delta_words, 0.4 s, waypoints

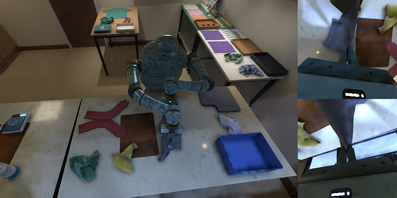R 116 774 272, -3 90 -43, 100 0 -7, 7. L 125 769 469, -2 90 -43, -100 1 8, 7. Base. Camera 981, 0 79 61, 100 1 0

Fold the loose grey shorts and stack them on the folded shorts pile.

R left 14 up 62 away 8 tipnear 1 cw 10 tipright 4 close 1 L right 22 up 62 away 2 tipnear 1 cw 10 tipright 4 close 2 B500500500
